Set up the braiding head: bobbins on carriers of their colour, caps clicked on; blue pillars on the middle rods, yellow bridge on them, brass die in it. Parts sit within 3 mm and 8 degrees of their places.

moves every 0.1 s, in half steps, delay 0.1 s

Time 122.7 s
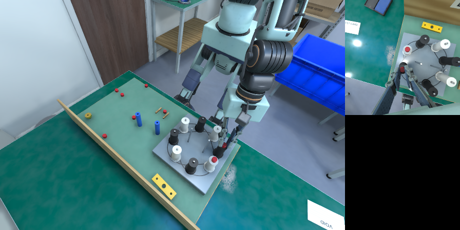C553 R552617305497598480402501518015e557474366

hold
R502496499500500500515
hold
R500496500
hold
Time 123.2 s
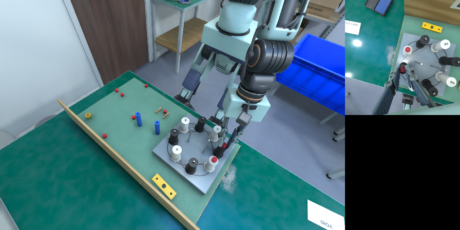C553 R552616305497598480402501518030e557474366

hold
hold
R500490500
R500472500
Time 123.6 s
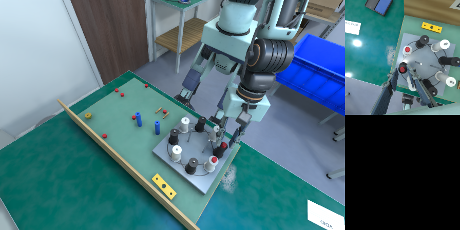C553 R552615305497598480402501518031e557473366

R484452508
R458436521
R431444534
R414472544
